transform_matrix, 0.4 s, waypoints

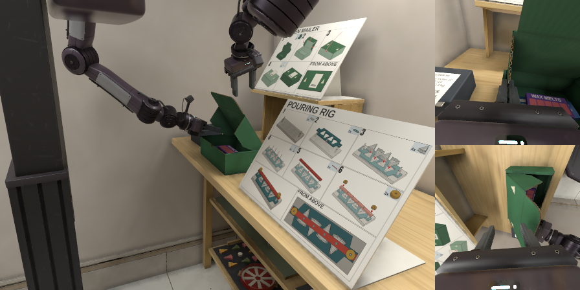R 493 21 280, 36 38 -85, -93 10 -35, 56. L 497 196 102, 95 -12 -30, -12 -99 2, 2. Base. Camera -75 -734 357, 51 81 -28, 85 -52 3
right matrix: 0.046 -0.930 0.363 0.493 -0.919 0.103 0.381 0.021 -0.392 -0.352 -0.850 0.280; gripper: 0.056
left matrix: 0.298 -0.118 0.947 0.497 -0.016 -0.993 -0.119 0.196 0.954 0.020 -0.298 0.102; gripper: 0.002
base: 0.000 0.000 0.000

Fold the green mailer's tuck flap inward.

right matrix: 0.022 -0.929 0.369 0.493 -0.912 0.132 0.388 0.026 -0.409 -0.345 -0.845 0.279
left matrix: 0.292 -0.114 0.950 0.498 -0.015 -0.993 -0.114 0.196 0.956 0.019 -0.292 0.103; gripper: 0.000
